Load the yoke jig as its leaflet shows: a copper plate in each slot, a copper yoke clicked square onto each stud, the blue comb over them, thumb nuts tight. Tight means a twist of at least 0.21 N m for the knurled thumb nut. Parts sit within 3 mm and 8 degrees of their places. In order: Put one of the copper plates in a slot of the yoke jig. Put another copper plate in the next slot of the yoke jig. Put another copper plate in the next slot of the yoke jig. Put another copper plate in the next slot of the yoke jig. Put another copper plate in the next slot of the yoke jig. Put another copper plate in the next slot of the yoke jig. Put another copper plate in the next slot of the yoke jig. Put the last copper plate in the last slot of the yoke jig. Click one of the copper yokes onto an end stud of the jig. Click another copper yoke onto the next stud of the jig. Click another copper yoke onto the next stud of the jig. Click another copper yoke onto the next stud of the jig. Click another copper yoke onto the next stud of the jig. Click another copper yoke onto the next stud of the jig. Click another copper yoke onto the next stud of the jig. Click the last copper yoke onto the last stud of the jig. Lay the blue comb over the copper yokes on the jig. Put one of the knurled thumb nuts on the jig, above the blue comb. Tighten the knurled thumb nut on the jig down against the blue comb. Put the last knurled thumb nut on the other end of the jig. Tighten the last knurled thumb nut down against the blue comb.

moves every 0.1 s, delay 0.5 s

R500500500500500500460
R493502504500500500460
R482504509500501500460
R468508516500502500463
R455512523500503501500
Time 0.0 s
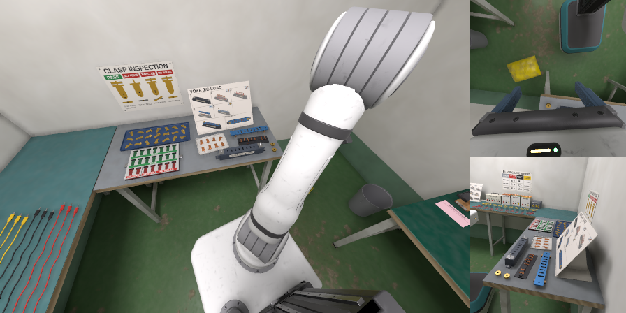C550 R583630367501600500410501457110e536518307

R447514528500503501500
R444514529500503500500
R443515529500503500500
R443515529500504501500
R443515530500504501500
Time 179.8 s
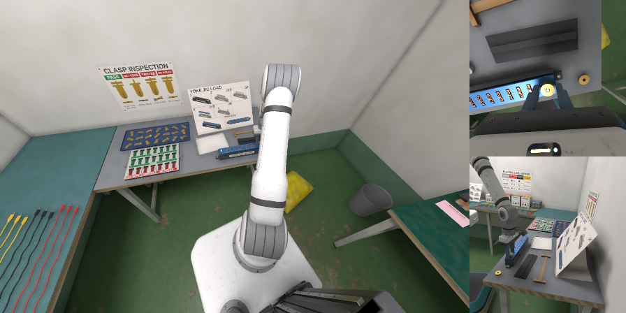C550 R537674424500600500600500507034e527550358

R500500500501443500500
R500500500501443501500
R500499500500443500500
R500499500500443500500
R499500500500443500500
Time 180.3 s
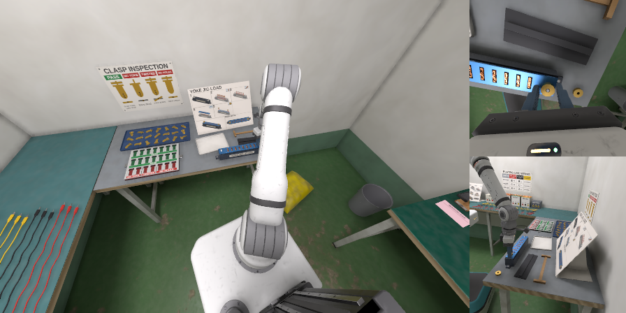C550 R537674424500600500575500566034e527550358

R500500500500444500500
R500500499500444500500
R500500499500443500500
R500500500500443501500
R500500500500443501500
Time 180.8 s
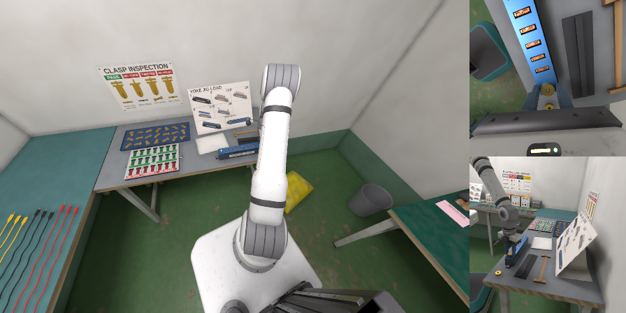C550 R537674424500600500478500598034e527550358

R500500500500443500500
R500500500501443500500
R500499500501443500500
R501499500500443500500
R500500500500443500500
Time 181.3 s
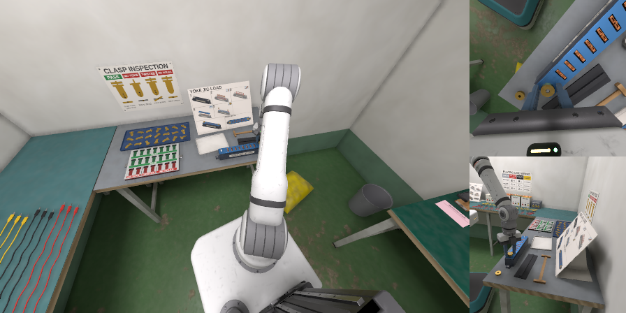C550 R537674424500600500405500530034e527550358

R500501500500443500500
R500500500500443500500
R500499500501443500500
R500499500501444500500
R500500499500444500500
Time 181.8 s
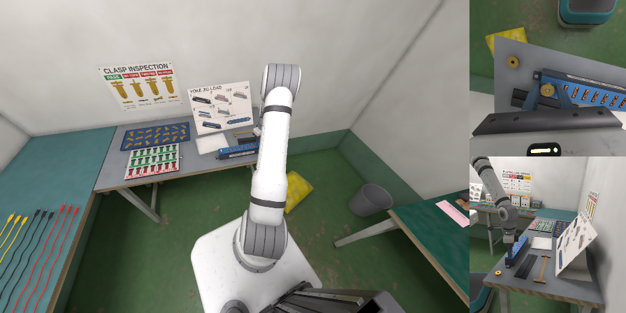C550 R537674424500600500428500431034e527550358

R500500500500443500500
R500500500500447500493
R500500500500467500500
R500500500500488501500
hold
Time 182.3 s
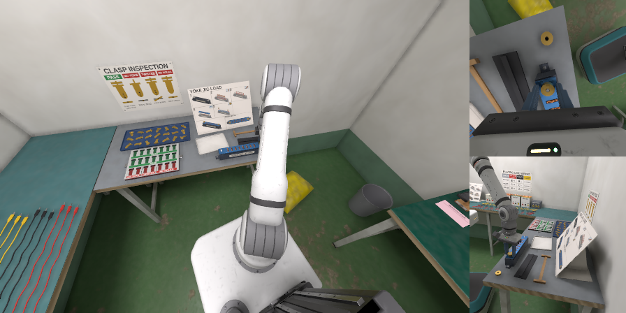C550 R537674424500600500524500403034e527550358

R500499500500500500493
hold
hold
hold
R500499500500525500493
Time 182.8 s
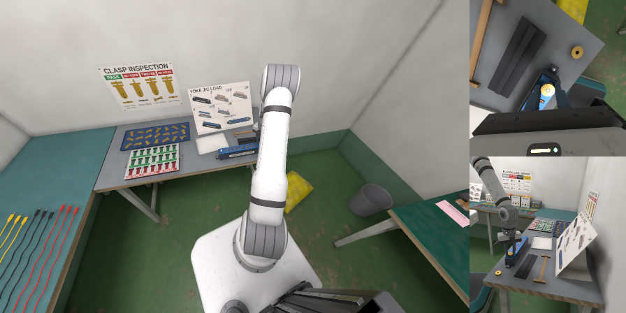C550 R537674424500600500576500435027e527550358

R500500500500550500504
R500500500500559499500
R500500500500559499500
R500500499499560500500
R500500499499560500500
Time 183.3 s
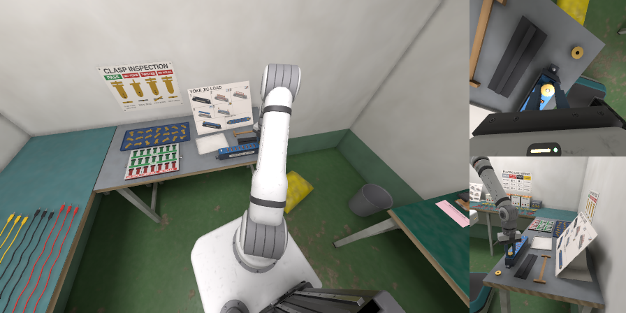C550 R537674424500600500566500425025e527550358

R500500499499560500500
R500500499499560500500
R500500499499560500500
R500500499499560500500
R500500499499560500500
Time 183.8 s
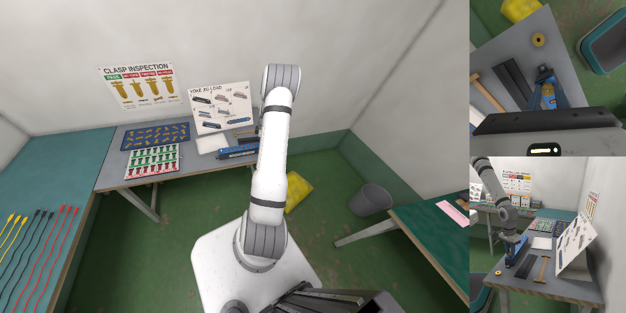C550 R537674424500600501463500407025e527550358

R500500499499560500500
R500500499499560501500
R500500499499560501500
R499500499499560501500
R499500499499560500500
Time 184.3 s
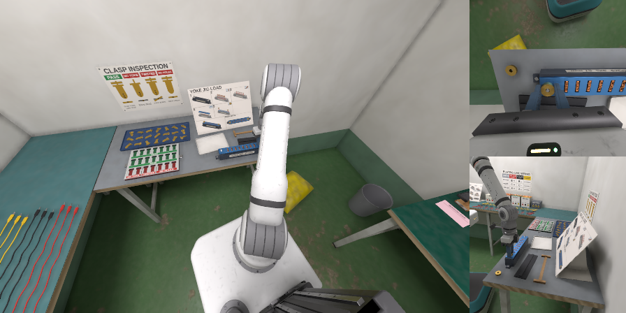C550 R537674424500600501400500493025e527550358

R499500499499560500500
R499500499499560500500
R499500499499560500500
R499500499499560500500
R499500499499560500500
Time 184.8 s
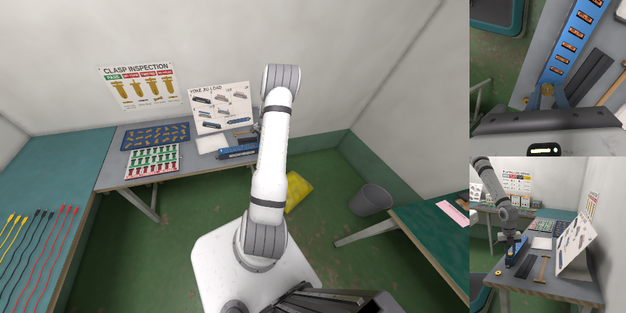C550 R537674424500600500449500586025e526550358

R499500499499560500500
R499500500499560500500
R499500500499557500500
R499500500500544500500
R500499500500528500510
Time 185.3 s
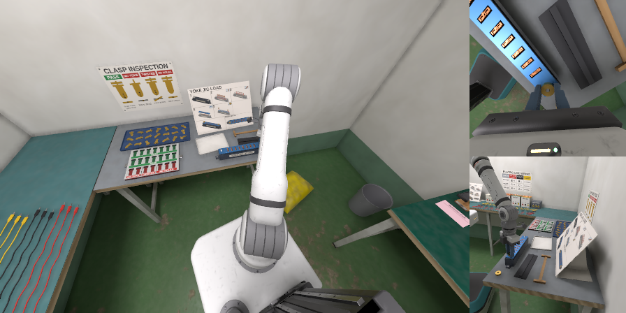C550 R537674424500600500555499584025e527550358

R500499500500514501509
hold
hold
R500500500500496500500
R500500500500476500500
